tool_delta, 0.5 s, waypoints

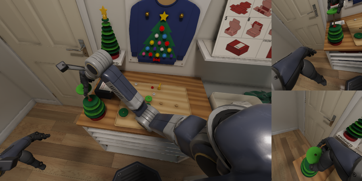R -253 403 356, -35 92 -18, -45 0 89, 45, tips 15 5 125, 15 86 125, 6 44 63, -10 42 56, -22 42 51. L -363 489 99, 24 97 9, 37 0 -93, 96, tips 15 12 123, 21 -106 124, 4 -106 125, -13 -107 122, -28 -104 102. Base. Head -22 50. Camera 656, 0 77 64, 100 0 0

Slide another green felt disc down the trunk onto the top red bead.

R495501508500500500484t501514500i501487500m500500500r499499501l500500500 L500500500
